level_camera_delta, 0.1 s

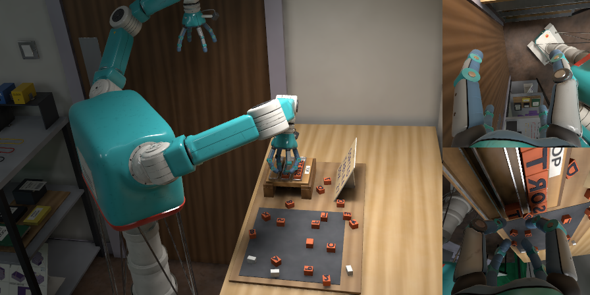R 97 979 1515, -13 93 -34, 27 -30 -91, 38, tips 0 -30 123, 29 0 122, 0 21 120, -22 0 120. L -165 674 1962, 0 100 0, 44 0 -90, 126, tips 0 73 123, 73 0 123, 0 -73 123, -73 0 123. Base. Camera 1092, -5 50 87, 99 11 0

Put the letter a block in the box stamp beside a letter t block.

R494493461506505497510t500498500i502500500m500509503r491500503 L500500499500500500500 B500500500
